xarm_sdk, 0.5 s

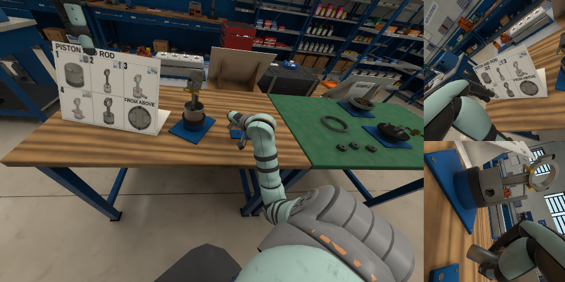R 467 -454 77, 37 -48 -79, 93 17 33, 9, tips 13 23 104, 14 52 106, 5 37 53. L 464 -58 397, 0 0 -100, -100 0 0, 81, tips 13 10 103, 18 -89 104, 3 -90 105. Base. Camera 159 -54 462, 50 -48 -72, -59 -80 11
right.set_servo_cartesian([466.8, -453.9, 77.0, 157.2, 30.7, 88.1])
right.set_gripper_position(93)
right.move_thumb(13.0, 23.1, 104.4)
right.move_index(13.6, 52.0, 105.6)
right.move_middle(5.4, 36.9, 53.2)
left.set_servo_cartesian([463.9, -58.2, 397.5, 179.9, 0.1, -90.0])
left.set_gripper_position(850)
left.move_thumb(12.7, 10.3, 103.3)
left.move_index(17.8, -89.0, 104.3)
left.move_middle(3.5, -89.5, 105.3)
base.move(0.0, 0.0, 0.0)

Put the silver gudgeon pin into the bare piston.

right.set_servo_cartesian([476.6, -440.7, 78.5, 158.8, 15.1, 75.9])
right.set_gripper_position(0)
right.move_thumb(14.0, 35.8, 100.9)
right.move_index(15.0, 40.1, 101.6)
right.move_middle(5.4, 36.9, 53.1)
left.set_servo_cartesian([463.8, -58.3, 397.5, 179.9, 0.1, -90.0])
base.move(0.1, 0.0, 0.0)
